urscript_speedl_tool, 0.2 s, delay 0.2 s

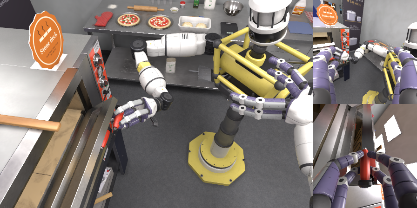R -189 867 623, -70 -33 -63, 49 -87 -9, 10, tips 32 -15 232, 29 21 233, -29 11 233, -29 -10 233. L 370 581 580, -62 20 76, 74 -15 65, 202, tips 30 117 235, 29 -117 234, -29 -117 234, -29 117 234. Camera 2109, 0 77 64, 100 0 0

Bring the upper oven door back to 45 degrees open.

speedl(in_tool([0.002, 0.001, 0.000, 0.03, -0.01, -0.01]), a=5) # right
rq_move(255) # right
set_thumb([0.000, 0.000, 0.000]) # right
set_index([0.000, 0.000, 0.000]) # right
set_middle([0.000, 0.000, 0.000]) # right
set_ring([0.000, 0.000, 0.000]) # right
speedl(in_tool([0.000, 0.000, -0.001, 0.00, 0.00, 0.00]), a=5) # left
rq_move(0) # left
set_thumb([0.000, 0.000, 0.000]) # left
set_index([0.000, 0.000, 0.000]) # left
set_middle([0.000, 0.000, 0.000]) # left
set_ring([0.000, 0.000, 0.000]) # left
